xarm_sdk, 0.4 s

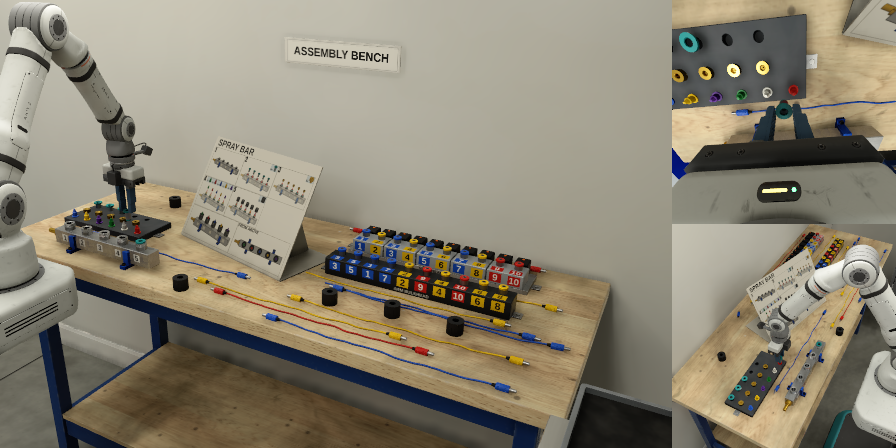R 523 98 95, 0 0 -100, -2 -100 0, 24. Base. Camera -716 -1198 741, 82 43 -38, 47 -88 1
arm.set_servo_cartesian([522.7, 97.7, 95.3, -179.9, 0.0, -1.0])
arm.set_gripper_position(186)
base.move(0.0, 0.0, 0.0)

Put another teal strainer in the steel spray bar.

arm.set_servo_cartesian([445.7, 35.9, 111.2, -180.1, 0.3, -0.9])
arm.set_gripper_position(140)
base.move(-0.1, 0.0, 0.0)
